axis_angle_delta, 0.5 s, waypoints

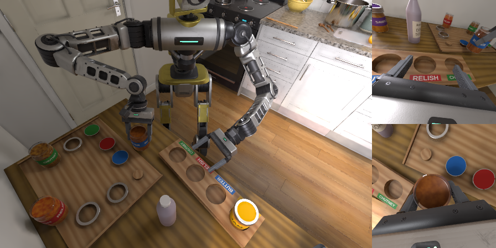R 399 -209 97, 41 -6 -91, -15 -99 0, 69. L 491 34 77, 40 -85 -35, -90 -43 1, 101. Base. Camera 828 -77 674, -65 8 -76, 7 100 4

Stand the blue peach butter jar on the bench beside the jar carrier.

right position: -0.7 3.9 -4.2; rotation: -0.05 -0.11 0.99 5.1; gripper: 6.1
left position: -7.3 -8.8 -0.2; rotation: -0.19 -0.04 -0.98 13.9
base: 0.0 0.0 0.0
